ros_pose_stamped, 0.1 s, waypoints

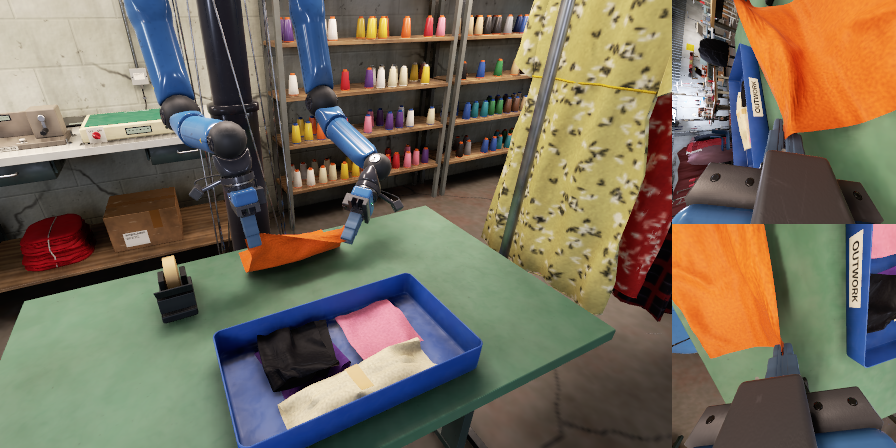R 563 -108 115, 22 7 -97, 97 -1 22, 2. L 577 119 73, 54 -66 -53, -43 33 -84, 6. Base. Camera 1278 -229 548, -80 36 -49, 42 91 -1
right_pose: {position: {x: 0.5632, y: -0.1081, z: 0.1150}, orientation: {x: 0.703, y: 0.701, z: 0.105, w: 0.054}}
right_gripper: {position: 0.0017}
left_pose: {position: {x: 0.5770, y: 0.1186, z: 0.0728}, orientation: {x: -0.343, y: 0.804, z: -0.466, w: 0.135}}
left_gripper: {position: 0.0058}
base: {forward: 0.0000, left: 0.0000, turn_left: 0.000}

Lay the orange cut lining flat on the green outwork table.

right_pose: {position: {x: 0.5636, y: -0.1082, z: 0.1142}, orientation: {x: 0.702, y: 0.702, z: 0.107, w: 0.055}}
right_gripper: {position: 0.0028}
left_pose: {position: {x: 0.5757, y: 0.1195, z: 0.0718}, orientation: {x: -0.343, y: 0.805, z: -0.466, w: 0.135}}
left_gripper: {position: 0.0048}
base: {forward: 0.0003, left: 0.0005, turn_left: -0.001}
